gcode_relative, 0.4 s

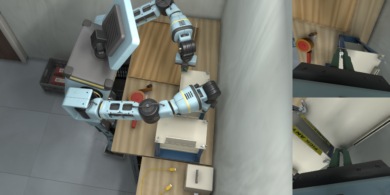R 625 -94 276, 0 0 -100, 37 93 0, 12. L 477 131 273, 1 0 -100, 100 1 1, 12. Base. Camera 507 -848 1778, -12 45 -89, 98 22 -2

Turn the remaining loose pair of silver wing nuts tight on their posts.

T1 G91 G1 X0.4 Y-0.5 Z0.0 A1.2 B2.6 C-23.5 S0.0
T2 G91 G1 X-0.2 Y-0.3 Z-0.6 A0.1 B-0.5 C-23.4 S1.9
